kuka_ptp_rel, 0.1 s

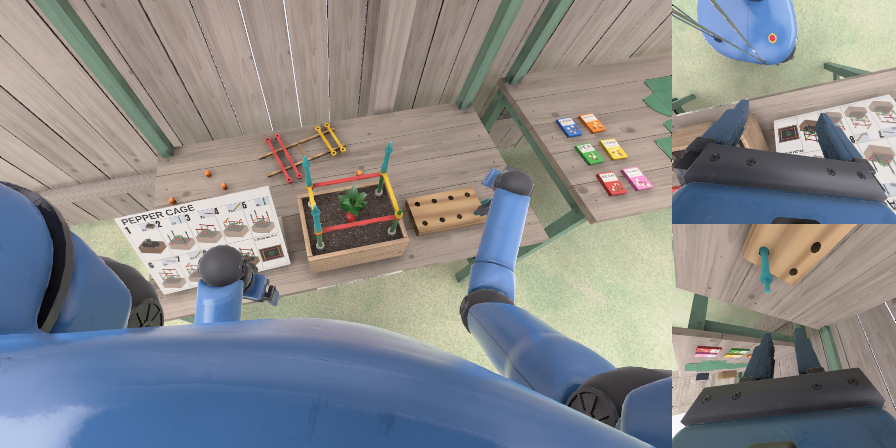R joints 13 20 75 -5 -54 8, 687 -369 909, 62 -22 -75, 33 94 0, 30. L joints 10 -35 143 0 -108 -10, 212 238 935, 0 0 -100, 0 100 0, 94. Torso joints 748. Base. Camera 91 12 1653, 44 9 -90, 19 -98 0

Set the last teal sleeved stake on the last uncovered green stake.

R: PTP_REL {A1 0.35, A2 0.74, A3 -4.66, A4 -0.96, A5 4.15, A6 0.97}
